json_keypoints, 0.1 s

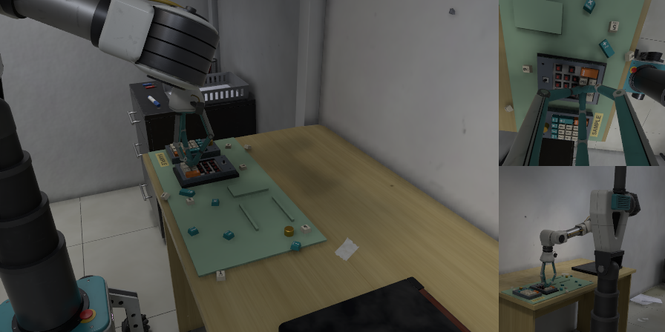R 428 -27 45, 1 0 -100, -93 37 -1, 0, tips 0 -4 199, 6 4 199, -4 4 199. Base. Camera 222 -960 528, 32 82 -47, 93 -37 -2
{"arm": {"points": [427.5, -26.9, 165.1, 437.6, -30.6, 45.2, 419.1, -23.1, 45.1], "thumb": [0.0, -3.6, 199.4], "index": [5.7, 4.0, 199.2], "middle": [-4.4, 4.1, 199.2]}, "base": [0.0, 0.0, 0.000]}

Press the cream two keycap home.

{"arm": {"points": [426.7, -26.7, 144.4, 436.2, -30.6, 24.4, 417.6, -23.1, 24.4], "thumb": [0.0, 1.7, 197.7], "index": [-1.6, -0.6, 197.0], "middle": [1.8, -0.9, 197.1]}, "base": [0.0, -0.1, 0.000]}
